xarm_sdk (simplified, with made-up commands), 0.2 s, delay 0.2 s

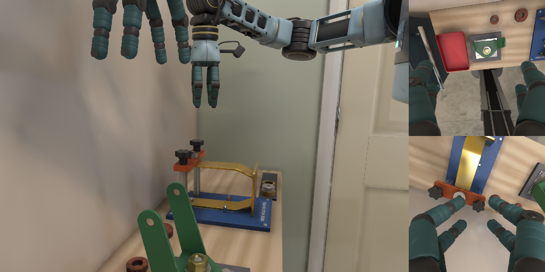R 478 -181 292, 0 0 -100, -45 89 0, 30, tips 19 -23 131, 19 23 131, -19 23 131, -19 -23 131. L 428 142 379, 0 0 -100, 0 -100 0, 112, tips 19 66 131, 19 -66 131, -19 -66 131, -19 66 131. Base. Camera 227 471 349, 35 -91 -20, -93 -36 1
right.set_servo_cartesian([478.1, -181.5, 292.0, -179.8, 0.2, -153.1])
right.set_gripper_position(227)
right.move_thumb(18.8, -23.0, 131.1)
right.move_index(18.6, 23.0, 131.4)
right.move_middle(-18.6, 22.8, 131.1)
right.move_ring(-18.6, -22.9, 131.2)
left.set_servo_cartesian([428.0, 142.0, 378.5, -180.0, 0.1, 0.0])
left.set_gripper_position(850)
left.move_thumb(18.6, 66.1, 131.0)
left.move_index(18.6, -66.1, 131.0)
left.move_middle(-18.6, -66.1, 131.0)
left.move_ring(-18.6, 66.1, 131.0)
base.move(0.0, 0.0, 0.0)

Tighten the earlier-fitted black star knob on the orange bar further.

finish()
